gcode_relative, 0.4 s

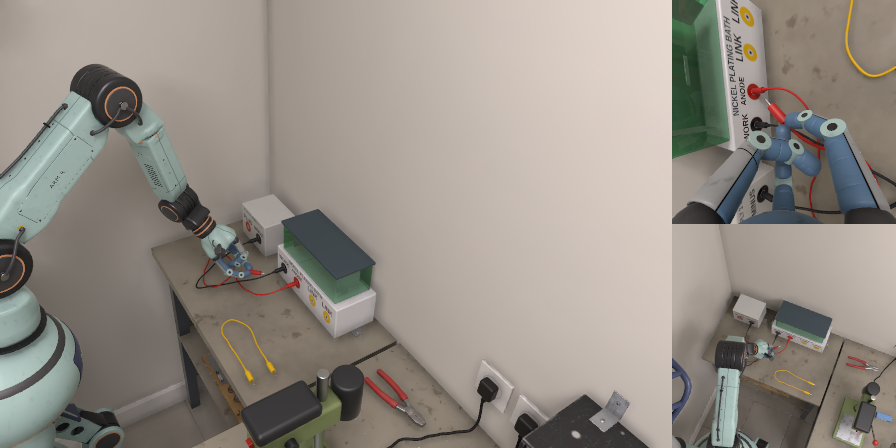R 510 19 99, 51 -44 -74, -54 51 -67, 15, tips 0 29 102, 9 4 144, -7 3 143. Camera 50 -990 1047, 48 66 -58, 83 -55 6

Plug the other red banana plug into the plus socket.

G91 G1 X-4.1 Y101.7 Z2.6 A0.3 B0.4 C17.9 S0.0
